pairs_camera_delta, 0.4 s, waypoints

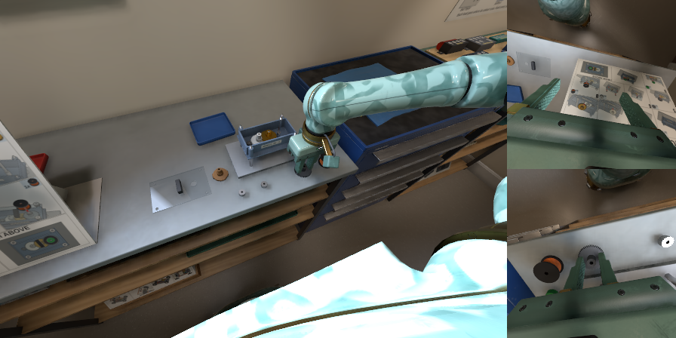R 143 -7 538, 0 57 82, -93 31 -21, 26. L -422 26 192, 1 57 82, -94 29 -19, 110. Base. Head -21 55. Camera 1278, 0 -57 -82

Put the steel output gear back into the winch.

R: position x=+0 y=-1 z=+0 grip=-17 | L: position x=+0 y=+0 z=+0 | base forward=+0 left=+0 turn_left=+0.0
